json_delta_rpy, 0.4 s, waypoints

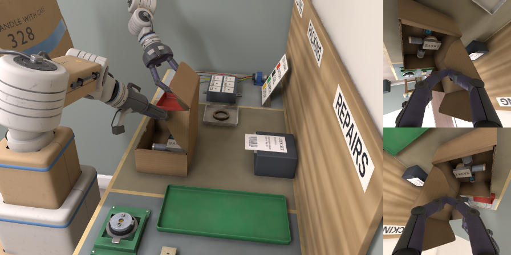R 399 1 976, 53 53 -66, -82 50 -26, 0, tips 0 -7 146, 0 5 147. L 400 164 977, 53 -54 -66, 83 49 27, 0, tips 0 8 146, 0 -4 147. Base. Camera 585 -768 1463, -11 83 -55, 99 14 1

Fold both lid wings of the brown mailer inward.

{"right": {"position": {"x": 18.0, "y": -63.7, "z": 4.1}, "rotation": {"roll": -6.3, "pitch": 0.5, "yaw": 30.4}, "grip": 0.30, "thumb": {"thumb_x": 0.0, "thumb_y": -21.9, "thumb_z": -0.1}, "index": {"index_x": 0.0, "index_y": 23.7, "index_z": -0.4}}, "left": {"position": {"x": 18.3, "y": 60.7, "z": 3.5}, "rotation": {"roll": 6.2, "pitch": 0.6, "yaw": -30.7}, "grip": 0.29, "thumb": {"thumb_x": 0.0, "thumb_y": 20.8, "thumb_z": 0.1}, "index": {"index_x": 0.0, "index_y": -23.9, "index_z": -0.1}}, "base": {"forward": -0.1, "left": 0.1, "turn_left": 0.0}}
